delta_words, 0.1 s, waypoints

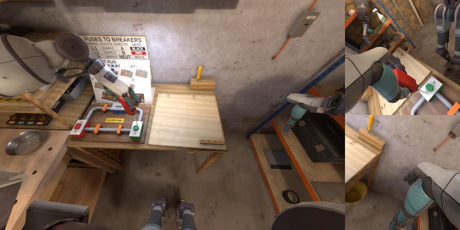R 527 459 324, 0 100 0, 9 0 100, 119, tips 21 -14 152, 30 130 154, 6 130 155. L -212 407 360, 4 99 11, -94 0 35, 36, tips 20 -30 153, 34 -84 154, 9 -89 154. Base. Head 6 54. Camera 1520, 0 81 58, 100 0 0

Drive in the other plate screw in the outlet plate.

R right 1 tipnear 1t500500500i500500500m500500500 L right 1 down 2 near 1 tipaway 0 close 15t504462486i497522493m499518494 B499499500 E501500
